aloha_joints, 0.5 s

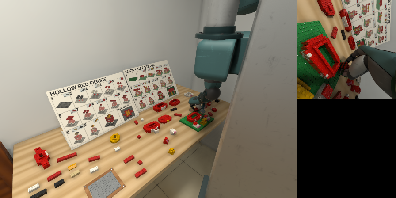R joints -39 90 101 -56 -41, 417 278 30, 45 -15 -88, 33 95 1, 8, tips 15 30 124, 17 63 125, 7 45 63. Torso joints 978. Base. Camera -405 129 533, 75 47 -47, 52 -85 -3
[-0.684, 1.568, 1.759, -0.981, -0.719, 0.09, 0.015, 0.030, 0.124, 0.017, 0.063, 0.125, 0.007, 0.045, 0.063, 0.978, 0.000, 0.000, 0.000]

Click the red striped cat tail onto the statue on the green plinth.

[-0.685, 1.562, 1.763, -0.974, -0.721, 0.21, 0.015, 0.021, 0.124, 0.016, 0.072, 0.125, 0.007, 0.044, 0.068, 0.978, 0.000, 0.000, 0.000]
